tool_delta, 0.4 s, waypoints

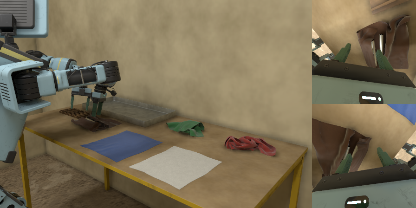R -326 474 1563, -18 97 -17, -13 -19 -97, 75. L -450 473 1681, -13 97 -21, 94 19 28, 75. Base. Camera 1366, 0 26 97, 100 -1 0

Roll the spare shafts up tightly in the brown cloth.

R488500506513504530509 L486497506487506470509
